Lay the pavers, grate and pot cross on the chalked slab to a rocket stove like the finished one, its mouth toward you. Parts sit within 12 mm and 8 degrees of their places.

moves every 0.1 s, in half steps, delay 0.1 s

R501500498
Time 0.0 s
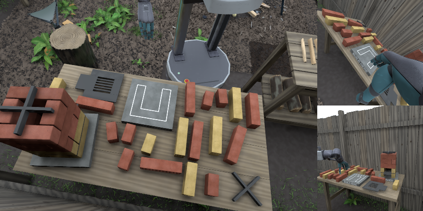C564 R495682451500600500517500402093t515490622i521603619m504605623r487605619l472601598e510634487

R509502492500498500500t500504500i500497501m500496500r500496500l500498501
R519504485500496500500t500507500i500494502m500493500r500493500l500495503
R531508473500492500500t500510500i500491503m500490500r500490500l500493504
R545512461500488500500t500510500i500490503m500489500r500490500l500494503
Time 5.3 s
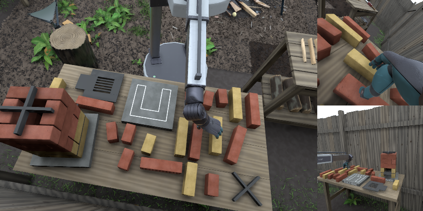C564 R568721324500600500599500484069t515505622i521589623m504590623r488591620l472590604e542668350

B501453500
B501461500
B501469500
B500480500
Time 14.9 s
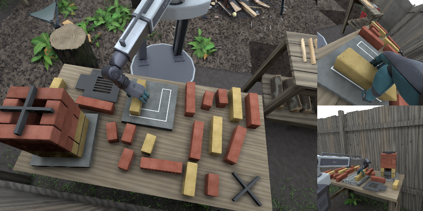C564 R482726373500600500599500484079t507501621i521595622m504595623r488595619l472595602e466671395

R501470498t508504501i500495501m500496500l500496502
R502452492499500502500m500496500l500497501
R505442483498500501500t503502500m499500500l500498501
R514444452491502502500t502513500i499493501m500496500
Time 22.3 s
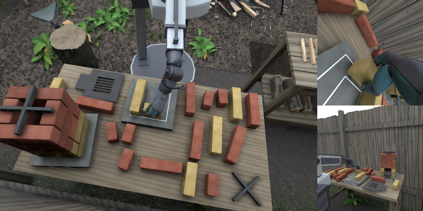C564 R503722350458591507484500401045t515518622i521577623m505578623r488578619l473576607e526669399

R480518503501502502500
R485516502
R491510502
R496504501
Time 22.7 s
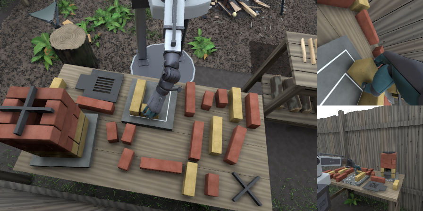C564 R499726351457590508483501401045t515518622i521577623m505578623r488578619l473576607e523673399

R498500499
hold
hold
Rt497501499i500506500m500508500r500507500l501507499
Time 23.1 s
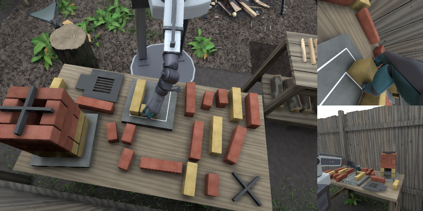C564 R498727351457590508483501401045t515518622i521577623m505578623r488578619l473576607e523674399

Rt495493500i500511499m500511501r501511500l503508498
Rt496493500i499511499m501511501r502511500
R500502500t498493500i499509499m500511500r501511499l502504499
Rt499493500i500502500m500509499r499507500l500504499
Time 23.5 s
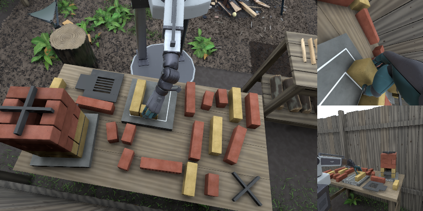C564 R499727351457590508483501401061t511512622i521588622m505589624r489589619l475584606e523673399

Rt498493499m499505499r498505500l499505499
Rt498493500i500500501l498505499
Rt498494500l498506498
Ri500502500l498506498
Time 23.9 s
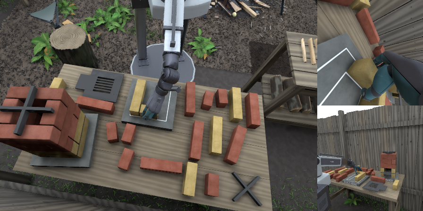C564 R499727351457590508483501401073t509504622i521590623m504595623r488595619l474589604e523674399

Ri500505499l499505498
Rl499503499
hold
hold
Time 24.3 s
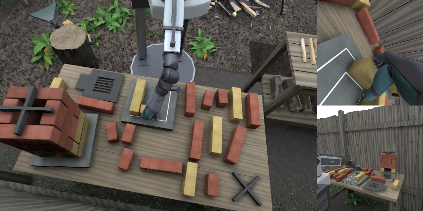C564 R499727351457590508483501401079t508501622i521595622m504595623r487595619l472595602e523674399

hold
R499502498
hold
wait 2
R500488500t507502500i500497501m500496500r500496500l500497501
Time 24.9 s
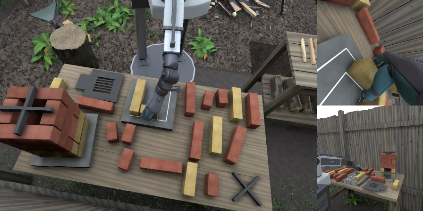C564 R498727351457590508483501401079t508501622i521595622m504595623r487595619l472595602e522674399

R500472500500502500500t507503500i500495501m500495500r500495500l500496502
R504454499t505504500m500495500l500497501
R515442500501506498500t502506500m500499500l500498501
R543440504499516496500t501499500i500499500m500499500l500501500
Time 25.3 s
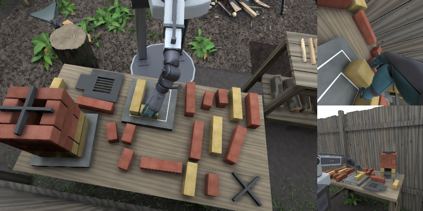C564 R499719351458590508482500402071t514505622i521590622m504590623r488591619l472591603e523669399

R571450508498526493500t501500500i500498500m500499500l500499500
R589466509498532491500t500499500i500499500
R595482511496534491500
R595492511496536491500i500501500
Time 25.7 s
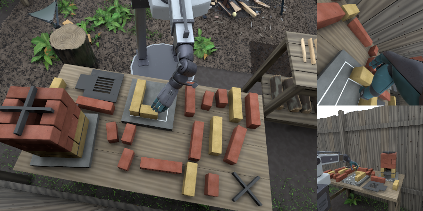C564 R516710353465593514462500407069t515506622i521589623m504590623r488590619l472590604e536659398

R595494511496536491500
R595496509496534491500
R595496511494534492500
R597494511494536492500
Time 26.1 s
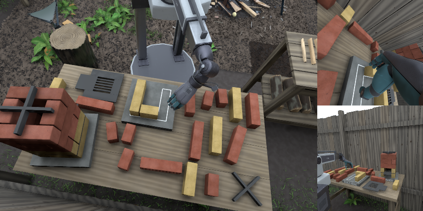C564 R537708356476595518439500421069t515506622i521590623m504590623r488590619l472590604e555657396

R595494511494536492500
R595496511494534492500
R595496511494534492500
R595494511493536494500
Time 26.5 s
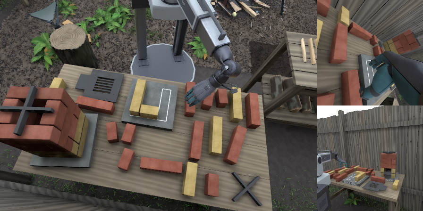C564 R559707359486597518420500440069t515506622i521590623m504590623r488590619l472590604e574655393

R594494513491536493500
R594496513491534493500
R594496513493534496500
R597496511491534495500
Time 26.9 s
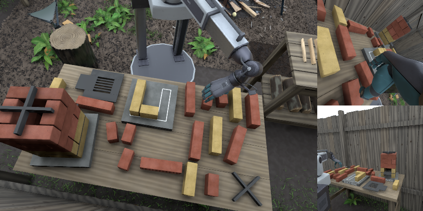C564 R581706362494599513407500464069t515506622i521590623m504590623r488590619l472590604e593654391

R597496511491534495500
R597498511490536497500
R597504511490536497500
R592518512492534498500
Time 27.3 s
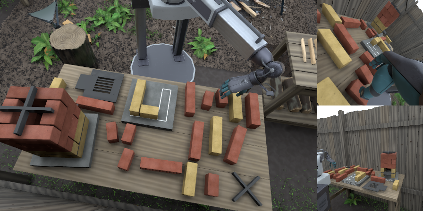C564 R603705365499600506400499491069t515506622i521590623m504590623r488590619l472590604e614653389

R588532513492532500500
R568550509494524500500
R543562504496516499500
R516554501
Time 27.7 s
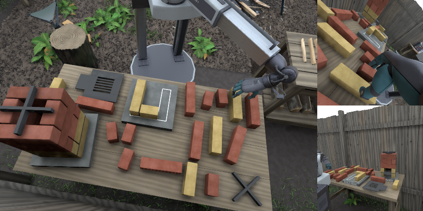C564 R620714368499600500401499512069t515506622i521590623m504590623r488590619l472590604e631659387

R504540499
R501522498
hold
R496500499
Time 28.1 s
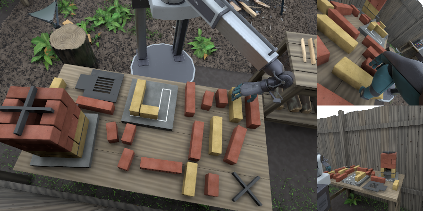C564 R622721367500600500401500514069t515506622i521590623m504590623r488590619l472590604e634667387

hold
hold
hold
R500510500t500503500i500497500m500497500r500497500l500504499
R499522502t500506500i500494501m500498500l500501500
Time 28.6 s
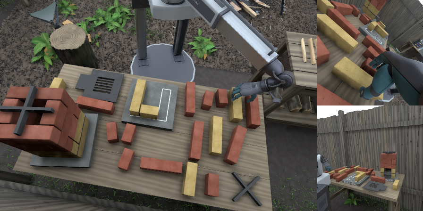C564 R622721368500600500401500513069t515506622i521590623m504590623r488590619l472590604e634667387

R498526501t500501500i500498500m500499500r500498500l500504498
R498526499t500501500i500498500m500499500r500499500l500499500
R498524499t500508500i500495500m500497500l500497501
R500524500t500499500i500501500m500499500l500504499
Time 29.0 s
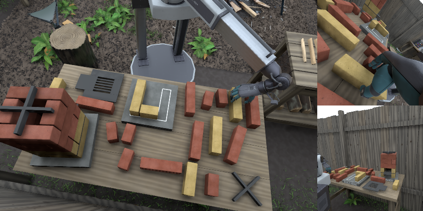C564 R622726368500600500401500513063t515509622i521586623m504588623r488588619l472593602e634672387

R500524500t500498500l500498501
R499524498l500497501
R499522498l500495502
R498518499l500497501
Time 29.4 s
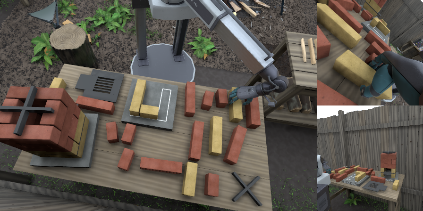C564 R622732368500600500401500513063t515509622i521586623m504586623r488588619l472591603e634677387

R498512499l500498501
R498508499
hold
R498502499
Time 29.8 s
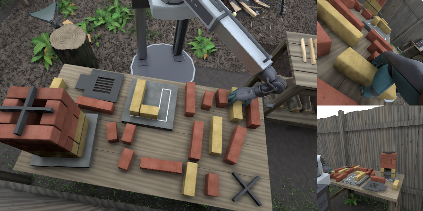C564 R622735368500600500401500513063t515508622i521587623m504586623r488588619l472588605e634679387

hold
hold
R494504498t500503500i500496500m500497500r500496500l500497501
R492506500501500498500t500505500i500495500m500495500r500495500l500496501
Ri500495500m500495500r500495500l500496501
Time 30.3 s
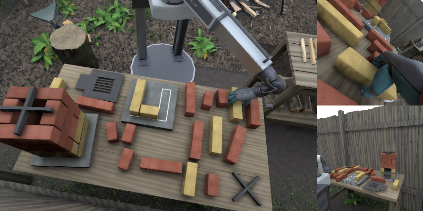C564 R621735368499600500401499513059t515510622i521584623m504582623r488586619l472586605e634680387

Ri500495500m500495500r500495500l501496501
R496502499499500498500t500502500i500495500m500495500r500495500l500499500
Rt500502500i500495500m500501500r500495500l500498500
R499502498t500503500i500495500r500495500l500496501
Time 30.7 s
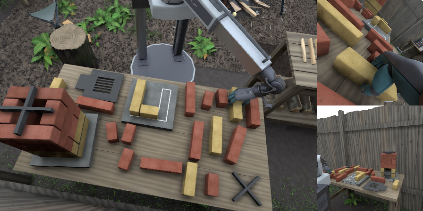C564 R621736368500600500401500514049t515514622i521578623m504577623r488579619l472582606e633680387

Rt500504500i500498500r500495500l500497501
Rt501511498i500494499m500495499r500499500l500496501
Rt502524494i500487498m500490498r500497500l500494501
Rt503534489i500481497m500489498r500495499l501498500
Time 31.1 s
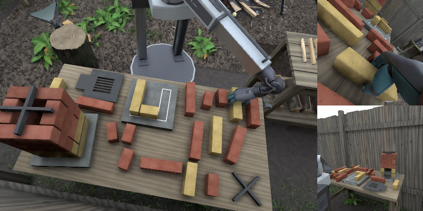C564 R621736368500600500401500514046t515516622i521577623m504577623r488577619l472579607e633680387

Rl501497500
Rt503534489i500480497m500489498r500495499
Rl500493501
hold
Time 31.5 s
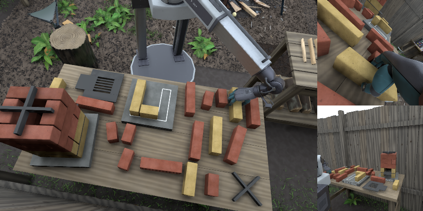C564 R621736368501600500401501513044t515517622i521576623m504576623r487576619l473577607e633680387

Rt503534488i499480496
R501498498t503535488l500498500
R501488498
R499470498
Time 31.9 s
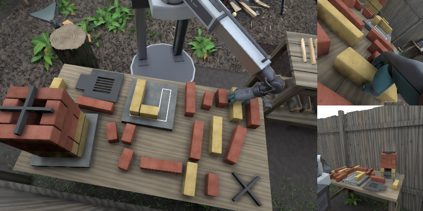C564 R621735368501600500401501513044t516516622i520575623m504576623r487576619l472576608e633680387

R496446499
R494424500
R487394501
R482382499
